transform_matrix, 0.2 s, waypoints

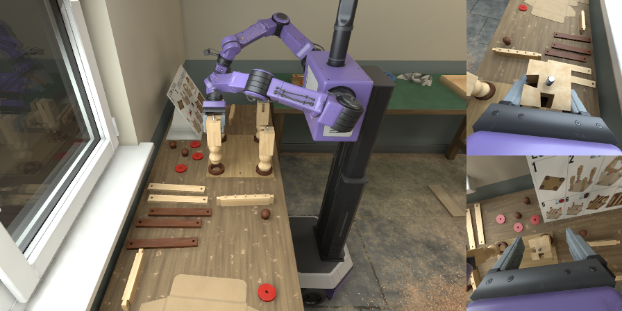R 544 -232 305, 43 0 -90, -1 -100 -1, 84. L 518 55 232, -1 72 -70, 100 0 0, 62. Base. Camera 411 1128 897, 2 -80 -60, -100 -2 0
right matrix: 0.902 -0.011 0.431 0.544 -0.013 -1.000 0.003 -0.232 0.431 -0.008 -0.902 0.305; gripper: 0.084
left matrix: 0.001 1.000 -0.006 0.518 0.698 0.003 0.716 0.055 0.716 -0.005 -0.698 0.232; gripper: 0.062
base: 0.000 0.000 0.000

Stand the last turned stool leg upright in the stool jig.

right matrix: 0.902 -0.011 0.431 0.544 -0.013 -1.000 0.003 -0.232 0.431 -0.009 -0.902 0.305
left matrix: 0.000 1.000 -0.015 0.517 0.693 0.011 0.721 0.055 0.721 -0.010 -0.693 0.208; gripper: 0.042
